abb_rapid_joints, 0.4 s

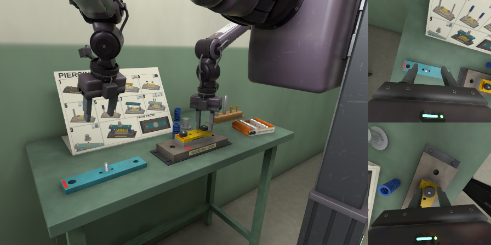R joints 94 15 -118 108 -63 -4 67, 369 -31 77, 0 -1 -100, -91 -41 0, 38. L joints 116 84 -123 125 -67 -16 -49, 437 347 183, 35 2 -94, 7 -100 1, 60. Torso joints 828. Base. Camera -177 614 391, 67 -66 -34, -69 -72 4
T_ROB_R: MoveAbsJ [94.2,15.0,-117.9,108.0,-63.5,-4.3,66.9], vmax, fine, tool0;
T_ROB_R: g_MoveTo 37.8;
T_ROB_L: MoveAbsJ [116.2,84.1,-123.2,124.7,-67.2,-15.6,-48.8], vmax, fine, tool0;
T_ROB_L: g_MoveTo 59.9;
Set_torso [828.2];
Set_base [0.0,0.0,0.0];

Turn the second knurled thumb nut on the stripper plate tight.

T_ROB_R: MoveAbsJ [101.1,11.4,-125.3,109.6,-55.2,-0.6,19.7], vmax, fine, tool0;
T_ROB_L: MoveAbsJ [116.2,84.1,-123.2,124.7,-67.3,-15.5,-48.8], vmax, fine, tool0;
